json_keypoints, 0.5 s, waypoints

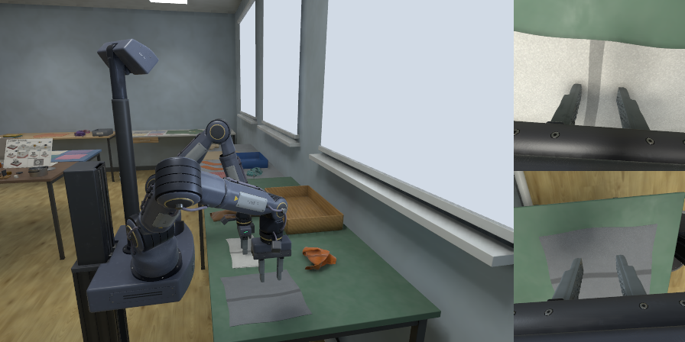R 403 -299 151, 0 1 -100, -100 1 0, 41. L 392 131 14, 0 0 -100, 1 100 0, 44. Base. Camera 198 -1098 688, 19 95 -25, 98 -20 0
{"right": {"points": [403.5, -299.8, 270.5, 433.8, -299.4, 150.4, 372.7, -298.8, 150.6]}, "left": {"points": [392.0, 131.2, 133.9, 392.3, 163.5, 14.0, 391.6, 99.2, 13.9]}, "base": [0.0, 0.0, 0.000]}

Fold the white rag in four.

{"right": {"points": [403.6, -299.7, 270.6, 433.9, -299.3, 150.5, 372.8, -298.7, 150.7]}, "left": {"points": [392.2, 131.2, 131.6, 392.3, 159.3, 11.6, 391.8, 103.7, 11.5]}}
